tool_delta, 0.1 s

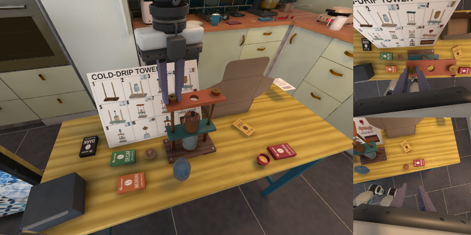R 374 228 143, 1 98 21, 100 0 -7, 39. L -13 242 313, 0 100 -1, 93 0 37, 26. Base. Head 8 46. Camera 522, 0 72 69, 100 0 0

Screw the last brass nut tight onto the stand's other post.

R500500500 L501501500499501553495 B500500500 E499500
